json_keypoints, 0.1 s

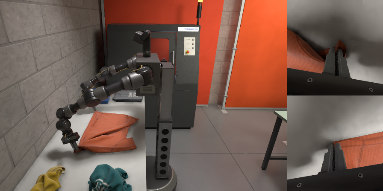R 564 -242 32, -33 0 -94, -94 1 33, 2. L 558 387 36, -30 0 -95, 95 1 -30, 3. Base. Camera 89 1522 934, -1 -92 -39, -100 1 1
{"right": {"points": [603.8, -242.6, 145.3, 574.5, -242.5, 28.4, 553.8, -242.3, 35.7]}, "left": {"points": [594.2, 387.2, 150.1, 569.6, 387.2, 32.1, 547.2, 387.0, 39.1]}, "base": [0.0, 0.0, 0.000]}

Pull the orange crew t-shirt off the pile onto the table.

{"right": {"points": [608.5, -242.0, 139.3, 578.9, -242.3, 22.6, 559.9, -242.2, 29.1]}, "left": {"points": [598.9, 386.9, 144.9, 573.3, 387.2, 27.3, 554.0, 387.1, 33.2]}, "base": [0.2, 0.0, 0.000]}
